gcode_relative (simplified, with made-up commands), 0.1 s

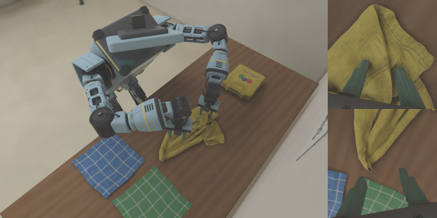R 572 -188 972, 0 1 -100, 83 56 0, 51. L 543 120 808, -1 0 -100, 95 32 -1, 43. Base. Camera 879 -669 1903, -39 47 -79, 74 67 4

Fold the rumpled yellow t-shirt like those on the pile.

T2 G91 G1 X0.8 Y0.1 Z-2.8 A0.0 B0.0 C-0.2 S42.8
